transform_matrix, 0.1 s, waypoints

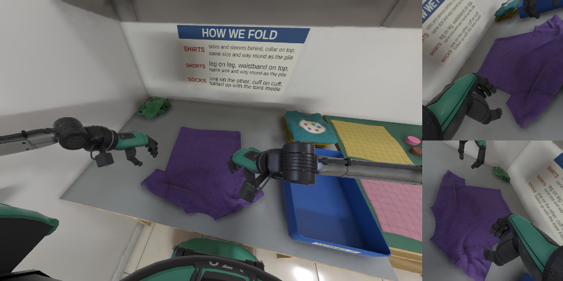R 348 -40 111, -1 -2 -100, 73 68 -2, 39, tips 15 20 124, 21 74 125, 4 73 125, -12 73 122, -28 76 109. L 371 291 107, -2 1 -100, -83 56 2, 38, tips 15 -20 125, 21 -73 125, 4 -74 126, -12 -74 122, -27 -76 110. Base. Head 9 43. Camera 128 12 528, 64 11 -76, 15 -99 -2
right matrix: -0.681 0.732 -0.011 0.348 0.732 0.681 -0.018 -0.040 -0.006 -0.020 -1.000 0.111; gripper: 0.039; thumb: 0.015 0.020 0.124; index: 0.021 0.074 0.125; middle: 0.004 0.073 0.125; ring: -0.012 0.073 0.122; little: -0.028 0.076 0.109
left matrix: -0.560 -0.828 -0.020 0.371 -0.828 0.560 0.014 0.291 0.000 0.025 -1.000 0.107; gripper: 0.038; thumb: 0.015 -0.020 0.125; index: 0.021 -0.073 0.125; middle: 0.004 -0.074 0.126; ring: -0.012 -0.074 0.122; little: -0.027 -0.076 0.110
base: 0.000 0.000 0.000
head: 0.151 0.751

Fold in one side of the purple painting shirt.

right matrix: -0.695 0.719 -0.004 0.362 0.719 0.695 -0.009 -0.009 -0.003 -0.009 -1.000 0.124; index: 0.021 0.073 0.125
left matrix: -0.664 -0.748 0.001 0.422 -0.748 0.664 0.001 0.280 -0.001 0.000 -1.000 0.123; gripper: 0.039; middle: 0.005 -0.074 0.125; ring: -0.013 -0.074 0.121
base: 0.000 0.000 0.001
head: 0.149 0.750
